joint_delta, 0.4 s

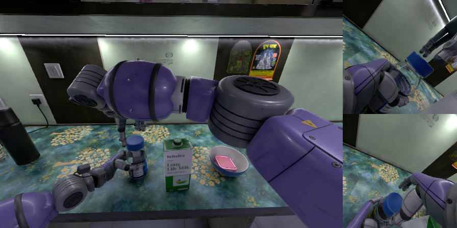R joints 139 -8 -89 71 67 -100 98, 565 127 993, 3 -1 -100, 92 -39 3, 82, tips 15 -2 124, 24 95 126, 6 96 125, -10 40 66. L joints 63 58 -48 109 -121 6 -96, 568 110 875, 20 -96 -20, -98 -20 0, 55, tips 16 -13 123, 21 -84 125, 5 -81 125, -13 -88 121. Torso joints 313. Camera 208 -2 1230, 92 -2 -40, -3 -100 0

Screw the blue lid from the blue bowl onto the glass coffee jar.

R562623513634569510456501t500500500i500500500m500501500r500500500 L501499499499501500499485t503455487i500524498m500517495r500508500
